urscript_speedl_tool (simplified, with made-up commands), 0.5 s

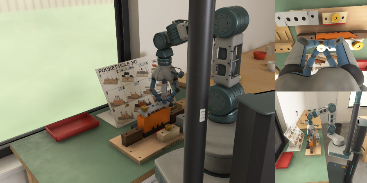R 102 470 1073, 0 100 0, -99 0 12, 23, tips 0 -20 157, 21 0 157, 0 21 157, -21 0 157. Base. Camera 609, -1 37 93, 100 4 0

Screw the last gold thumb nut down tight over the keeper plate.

speedl(in_tool([0.001, 0.000, 0.000, 0.00, -0.01, 2.22]), a=5)
rq_move(242)
set_thumb([0.000, 0.000, 0.000])
set_index([0.000, 0.000, 0.000])
set_middle([0.000, 0.000, 0.000])
set_ring([0.000, 0.000, 0.000])
set_base([0.000, 0.000, 0.000])
